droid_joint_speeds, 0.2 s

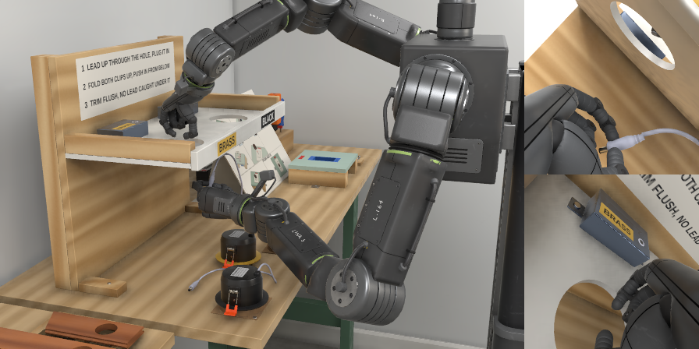R joints 119 -9 -119 72 91 -78 95, 563 70 298, -4 -11 -99, 94 -34 0, 13, tips 14 21 91, 14 58 92, 6 37 62, -9 34 56, -18 33 50. L joints 10 23 -42 108 -57 -26 164, 530 16 187, 54 -84 3, -84 -54 -9, 1, tips 14 -29 90, 18 -46 91, 5 -38 53, -8 -36 47, -18 -35 43. Torso joints 843. Base. Camera 0 1207 588, 31 -91 -28, -95 -32 -1

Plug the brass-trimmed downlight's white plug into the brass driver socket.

[-0.01, -0.01, 0.00, -0.01, 0.00, 0.00, -0.01, 0.83, 0.000, 0.000, 0.000, 0.000, 0.000, 0.000, 0.000, 0.000, 0.000, 0.000, 0.000, 0.000, 0.000, 0.000, 0.000, -0.33, -0.86, 1.09, -0.09, -0.25, 0.87, 0.01, 1.00, 0.000, 0.000, 0.000, 0.000, 0.000, 0.000, 0.000, 0.000, 0.000, 0.000, 0.000, 0.000, 0.000, 0.000, 0.000, 0.001, 0.000, 0.000, 0.00]
